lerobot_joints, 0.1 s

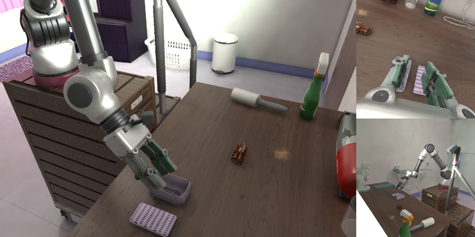R joints -61 37 123 -46 -26 21, 549 496 109, 2 67 -75, 100 -2 1, 42. Camera 928 717 583, -74 -34 -59, -41 91 -1
{"j1.pos": -60.9, "j2.pos": 36.7, "j3.pos": 123.3, "j4.pos": -46.0, "j5.pos": -25.6, "j6.pos": 21.0, "grip.pos": 37}

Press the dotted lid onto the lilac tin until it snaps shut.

{"j1.pos": -55.0, "j2.pos": 39.7, "j3.pos": 120.5, "j4.pos": -54.5, "j5.pos": -27.8, "j6.pos": 24.0, "grip.pos": 61}
